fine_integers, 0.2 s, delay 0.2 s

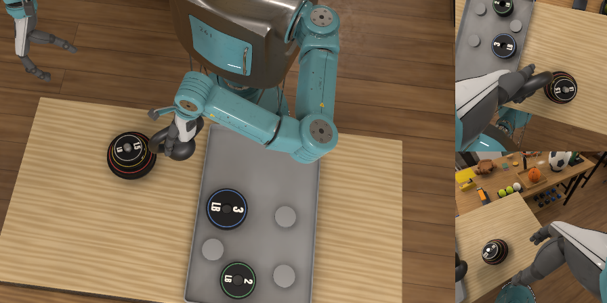R 477 -258 293, -15 65 -74, 74 -42 -52, 85, tips 15 -3 124, 21 96 126, 4 97 126. L 457 14 199, -6 -76 -65, -23 -62 75, 0, tips 64 -96 80, 22 -54 83, 5 -50 77. Base. Camera 810 378 1313, -31 -16 -94, -49 87 1
47680,-25765,29266,-21741,-10589,-2084,8475,1515,-333,12443,2082,9596,12590,448,9689,12560,45701,1359,19881,22601,-2889,540,0,6429,-9552,7999,2231,-5439,8262,499,-4980,7680,0,0,0

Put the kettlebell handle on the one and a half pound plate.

47632,-25780,29292,-21729,-10588,-2096,8434,1462,-334,12416,2077,9596,12598,429,9661,12568,49104,-5060,21585,22875,-1408,1502,0,6393,-9554,8022,2241,-5332,8097,500,-4919,7410,-3,0,0
